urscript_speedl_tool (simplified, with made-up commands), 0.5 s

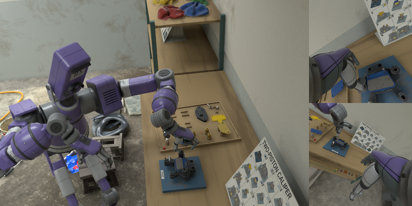R -298 925 1003, 1 100 0, 99 -1 -14, 96, tips 15 -12 123, 21 106 124, 4 106 125, -13 107 122. L 65 1083 1217, 0 100 -4, -97 -2 -24, 29, tips 15 -17 111, 15 -77 112, 6 -44 73, -10 -40 65. Base. Camera 2014, -4 55 83, 100 7 0

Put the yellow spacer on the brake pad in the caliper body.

right: speedl(in_tool([0.000, 0.000, 0.000, 0.00, 0.00, 0.00]), a=5)
right: rq_move(0)
right: set_thumb([0.000, 0.000, 0.000])
right: set_index([0.000, 0.000, 0.000])
right: set_middle([0.000, 0.000, 0.000])
right: set_ring([0.000, 0.000, 0.000])
left: speedl(in_tool([-0.150, -0.154, 0.024, 0.03, 0.06, -0.72]), a=5)
left: rq_move(168)
left: set_thumb([0.001, 0.015, -0.004])
left: set_index([-0.001, -0.014, -0.001])
left: set_middle([0.000, 0.000, 0.007])
left: set_ring([0.000, 0.000, 0.006])
set_base([0.000, 0.000, 0.000])
